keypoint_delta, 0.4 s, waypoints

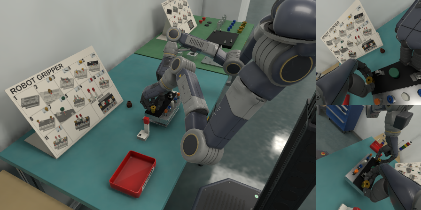R 54 602 899, 0 100 0, -29 0 -96, 16, tips 13 32 123, 24 64 125, 6 62 124, -10 41 58, -21 39 53. L -16 601 756, 1 100 -1, 97 -1 -23, 17, tips 16 -30 124, 24 -61 124, 6 -63 124, -10 -42 57, -21 -41 52. Base. Camera 701, 0 62 79, 100 -1 0

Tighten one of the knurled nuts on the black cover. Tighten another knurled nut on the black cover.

R501500498509499474491499527t505516495i498491497m500494497r500501498l500501499 L500501499473499490525499511t500482494i499505498m500508497r499500499l500499499 B500500500
